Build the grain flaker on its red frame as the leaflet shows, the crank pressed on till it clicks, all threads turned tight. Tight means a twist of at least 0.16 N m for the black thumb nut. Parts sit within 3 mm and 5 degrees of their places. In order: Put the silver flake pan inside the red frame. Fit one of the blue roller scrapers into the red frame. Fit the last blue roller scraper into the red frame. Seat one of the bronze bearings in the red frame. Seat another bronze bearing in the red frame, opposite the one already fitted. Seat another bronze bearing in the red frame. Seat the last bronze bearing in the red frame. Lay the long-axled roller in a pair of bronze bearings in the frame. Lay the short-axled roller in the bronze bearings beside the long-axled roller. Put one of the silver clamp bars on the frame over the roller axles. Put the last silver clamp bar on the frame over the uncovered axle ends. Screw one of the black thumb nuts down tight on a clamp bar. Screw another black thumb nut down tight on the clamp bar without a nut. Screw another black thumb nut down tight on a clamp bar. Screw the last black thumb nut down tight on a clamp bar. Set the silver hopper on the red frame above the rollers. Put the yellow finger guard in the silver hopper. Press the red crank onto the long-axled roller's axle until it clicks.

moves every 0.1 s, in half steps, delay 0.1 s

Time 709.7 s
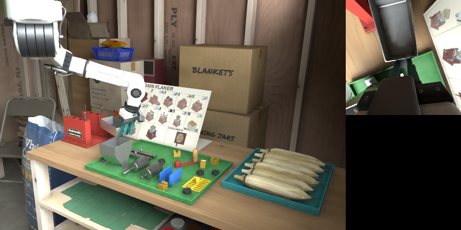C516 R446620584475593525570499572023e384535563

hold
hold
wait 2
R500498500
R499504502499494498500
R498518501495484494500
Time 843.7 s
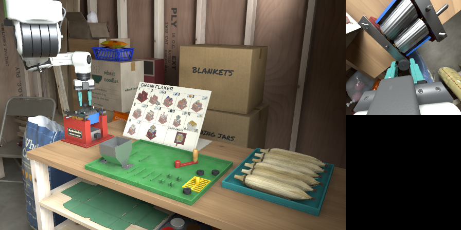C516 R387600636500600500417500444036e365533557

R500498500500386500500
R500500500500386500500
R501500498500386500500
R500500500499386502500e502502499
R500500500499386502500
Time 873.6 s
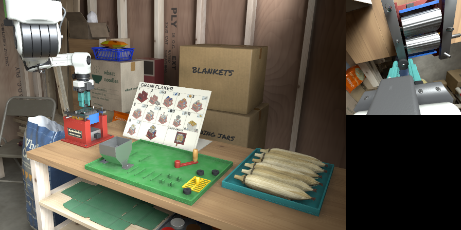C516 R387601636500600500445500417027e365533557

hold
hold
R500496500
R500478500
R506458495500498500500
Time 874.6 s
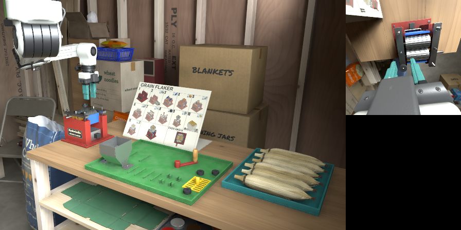C516 R398589627499600500456500410038e359530555

R588520428498466499503e504532493
R588524428498468499500e510536495
R588524428500468500500e514536496
R585522429500468500500e521536498
R586524427498466499500e527536500
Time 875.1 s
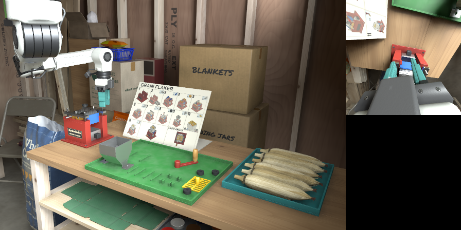C516 R421594608499600501485501401041e359538553

R585522429499466498500e530532503
R585522429500468500500
R585522429500468500500
R585524429500468500500
R585524429498466499500
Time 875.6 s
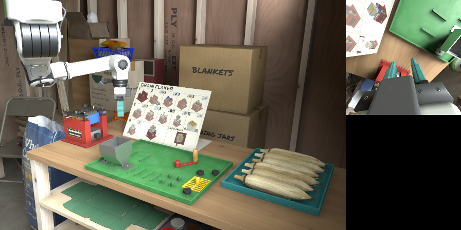C516 R443600590500600500515500401041e368547553

R586522427498466499500
R585522429500468500500e562530503
R585522429500468500500e564528502
R585522429500468500500e569530499
R585522429500466500500e573532494
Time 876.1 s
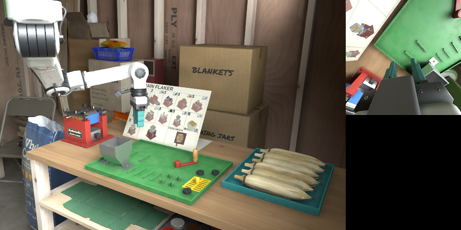C516 R465606571500600500543500410041e384556554

R585522429501466498500e576530491
R585524429501468498500
R585524429500468500500
R585522431500468500500
R585522429500468500500
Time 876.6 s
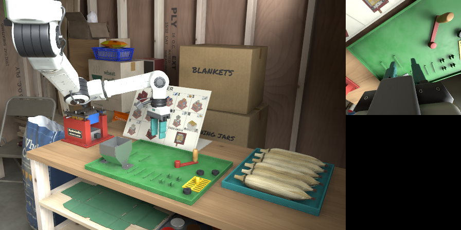C516 R488612553499600500568500426041e404564551

R585522429501466498500e582516476
R585522429501466498500
R585522429501468498500
R585524429500468500500
R583524430500468500500
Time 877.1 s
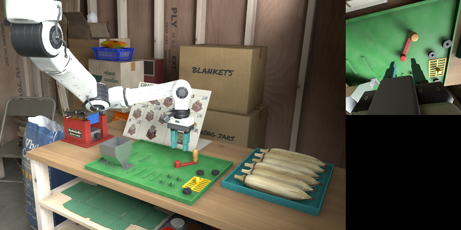C516 R510618535500600500586500450041e426569544

R577526435501470498500e576500462
R569528443501474498500e566496465
R552528459501482498500
R533526474501488498500
R515514490
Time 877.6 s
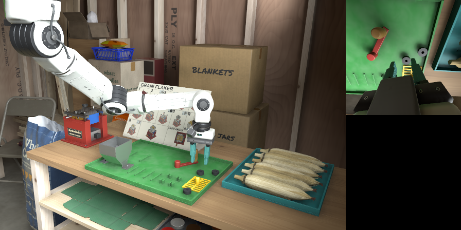C516 R527626520499600500596501470041e445569534

R505504497
hold
hold
R497510497
R495522494
R496530493500502500500
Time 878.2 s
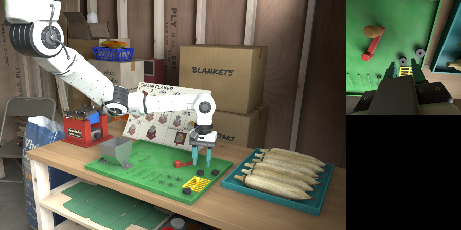C516 R528628519500600500596500472041e446570532

R497528495
R497526495
R498520499
R500512500
hold
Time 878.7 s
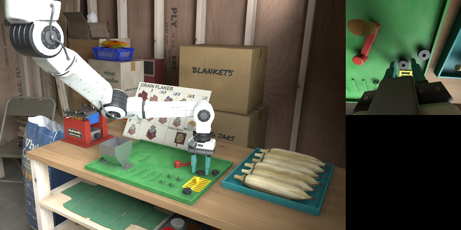C516 R527635518500600500596500471041e445572530

hold
R500498500500500500460
hold
hold
hold
hold
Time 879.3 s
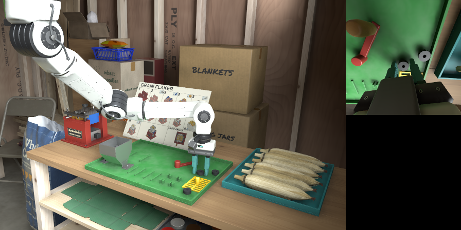C516 R528635518500600500596500471031e446572530

hold
R498500499
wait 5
R500502500
hold
hold
R500482500
R498460501
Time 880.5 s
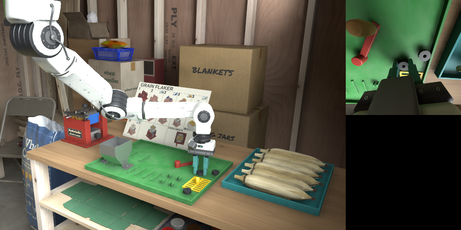C516 R527635518500600500596500471027e445572530

R483436510500494500500e485486525
R464426523500488500500e470490533
R442432535500484500500e448500535
R425446545500478500500e431510530
R412460552499474502500e420504533
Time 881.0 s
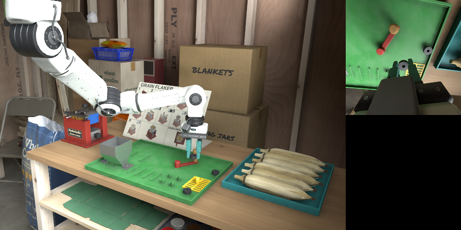C516 R519619524501600500598499480027e439571536

R409468555499474502500e416486546
R407474556499474502500e411468557
R407478556499472502500e407456561
R405480556499472502500e405460547
R407480556498474501500e405464535
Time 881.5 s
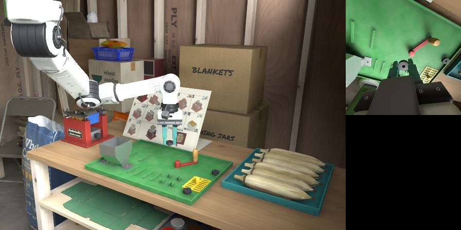C516 R495612538501600501600499504027e416566548

R407480556498474501500e403468524
R407478556499472502500e405476512
R407478556500472500500e404472508
R407478556500472500500e404464508
R407480556499474502500e409470499
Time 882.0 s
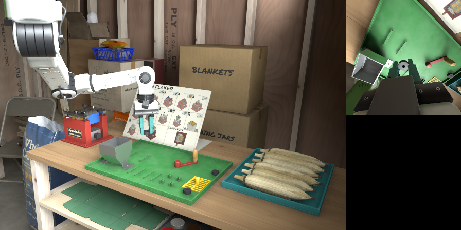C516 R471606552501600500596499528027e391559554

R407478554499474502500e413482485
R407478556500474500500e417486478
R407480556500472500500e420486475
R409480557500472500500e427486473
R409478555499474502500e433486472
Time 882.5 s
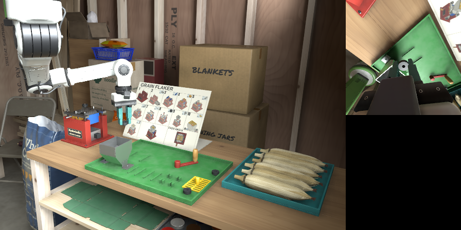C516 R446601567501600500586499550027e368553550

R407478554499474502500e437484473
R407480556500474500500e441482473
R409478557500472500500e446482472
R409478555500472500500e453482474
R407480554501474502500e457482475
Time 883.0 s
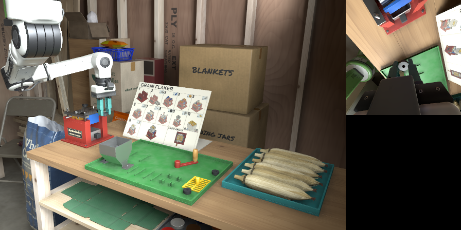C516 R422596582501600500572500570027e352549543

R407482556502474501500e462482479
R414488552500474500500e468484480
R424494547500478500500e477488485
R447506533500484500500e488496490
R470516518
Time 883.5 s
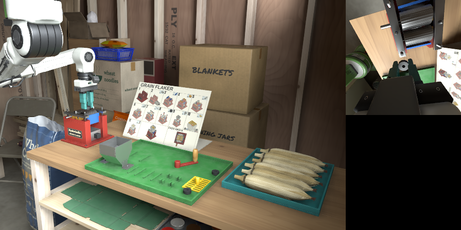C516 R400593595500600500555500584027e343545537

R488514507502496501500
hold
R500500500
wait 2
R500500500498500501500
R500504500
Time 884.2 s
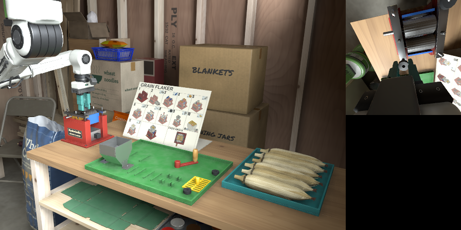C516 R398595596500600501552499585027e342546536

R500506500
R500508500
R500508500
R500508500
R500510500
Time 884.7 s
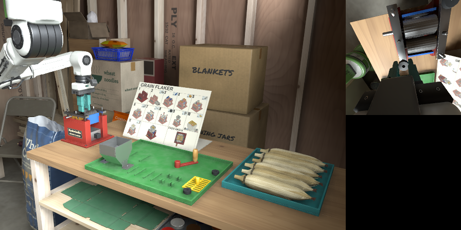C516 R398597597500600500552501585027e342546536

R500512500
R501510498
R501508498
R500504500
R500502500
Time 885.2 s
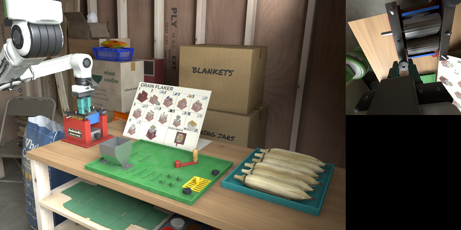C516 R398599596500600500552500585027e343548536

hold
hold
R500502500500546500500
R500502500500592500500e490474505
R500502500500614500500
R500502500498614499500
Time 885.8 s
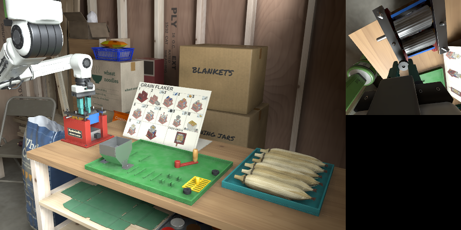C516 R398599596500600500576500565027e342545536

R500502500498614499500e493472508
R498502499500614500500
R498502499500614500500
R498502499500614500500e493474504
R498502499500614500500
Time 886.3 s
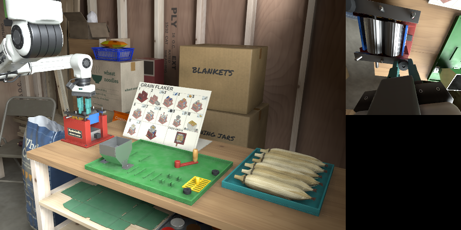C516 R398599596500600500595500469026e340539538

R498500499500614500500
R498500499500614500500e496478505
R498500501500614500500
R498500501500614500500
R498500501500614500500e498478506
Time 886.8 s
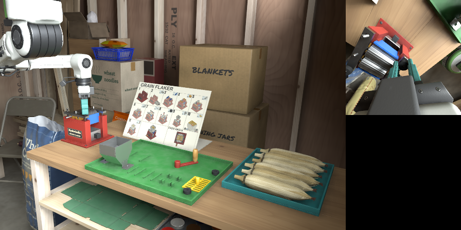C516 R398599596500600500523500403026e339533539

R498500501500614500500
R498500501500614500500
R498500501500614500500e499484504
R498500501500614500500
R497500503500614500500
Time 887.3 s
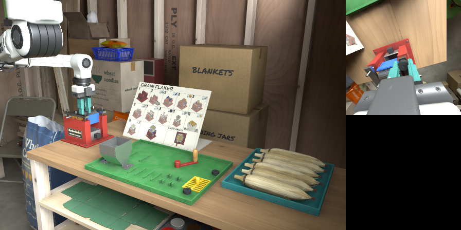C516 R398600596500600499429500430026e339529540

R497500503500614500500e498484501
R497500503501616498500
R497500503501608498500
R499500504501568498500
R499500502500526500500
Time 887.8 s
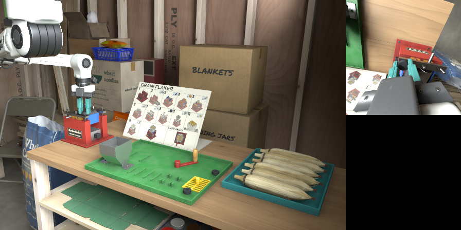C516 R398600596500600499403500523026e339525541

hold
hold
R497500503500500500510
hold
hold
hold
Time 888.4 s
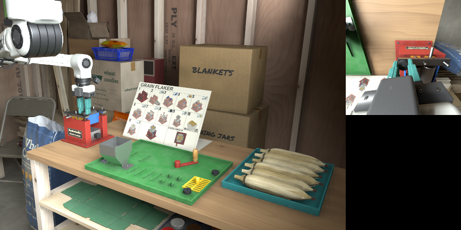C516 R398600596500600499406500535028e339525541

hold
R502498499
R502498499500492500500e501496502
R502500499502478501500e501496502
R502500499502450501500
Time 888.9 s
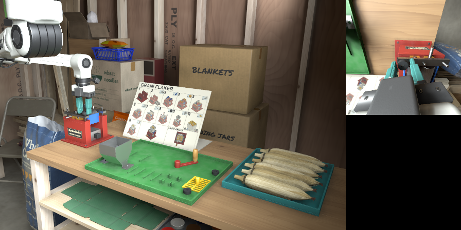C516 R398600596500600499405500530036e339525541

R501500498500416500500
R500500500500394500500e501510498
R500500500500386500500
R500498500502386501500
R500500500500386500500e499514496
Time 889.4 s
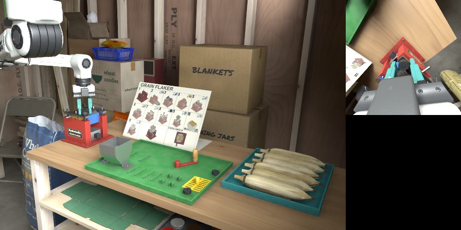C516 R398600596500600500413500451036e339527541

R500500500499386502500
R500500500499386502500
R501498498502386501500e501514496
R499498498502384501500
R500500500500384500500
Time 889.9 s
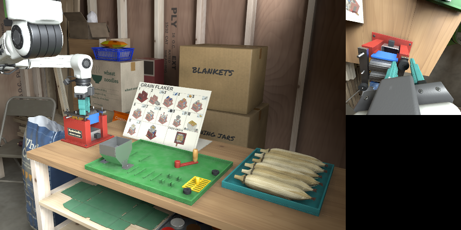C516 R398600596500600500497500400036e339531540

R500500500500386500500e502520494
R500500500500386500500
R500498500500386500500
R500500500500386500500e505520497
R500500500499386502500
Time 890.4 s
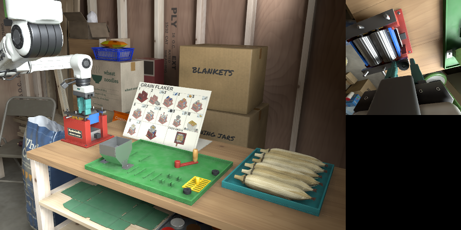C516 R398600596500600500584500446036e340537538

R501500498499386502500
R501500498500386500500e506524493
R500500500502386501500
R500498500502386501500
R502500501500386500500e510528495
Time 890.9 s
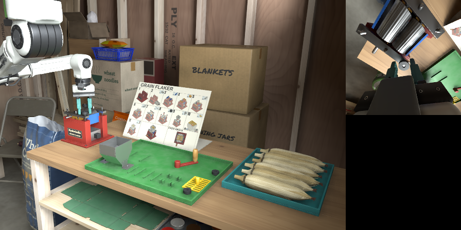C516 R398600596500600500590500545036e341543537

R500500500500386500500
R500500500500386500500
R501498498500386500500e512528493
R501498498500386500500
R500500500499386502500e514528494
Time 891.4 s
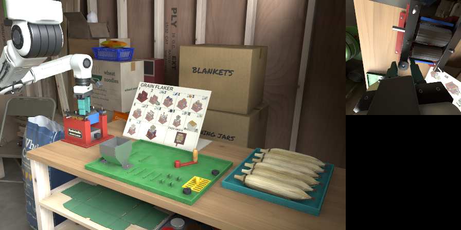C516 R398600596500600500508500600036e344551535

R500500500499410502500
R500500500502454501500
R501500498502486501500
hold
R500498500500500500464
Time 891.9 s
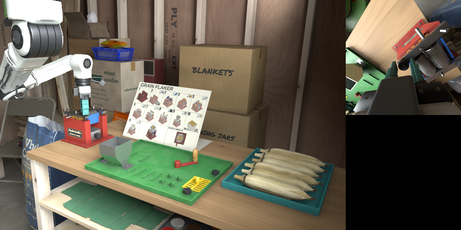C516 R398600596500600500457500590036e346556533

hold
hold
hold
R500500500
hold
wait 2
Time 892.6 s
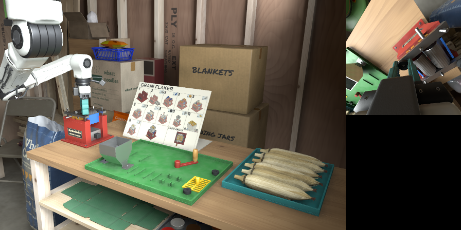C516 R398600596500600500457500590026e347556533

R500500500500524500500
R500500500500566500500e490478505
R500500500500596500500
R500500500500608500500
R500500500498610499500e487468511
